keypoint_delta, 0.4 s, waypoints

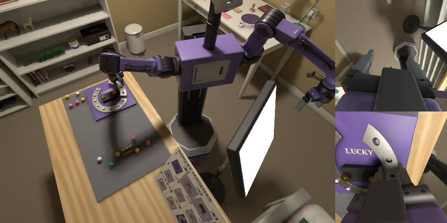R -374 996 913, 0 100 0, 73 0 69, 40. L 657 753 531, 0 100 0, -98 0 -19, 94. Base. Camera 1060, -2 83 56, 100 3 0

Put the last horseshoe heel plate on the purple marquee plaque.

R502504500507499507492499493 L500500500 B500500500
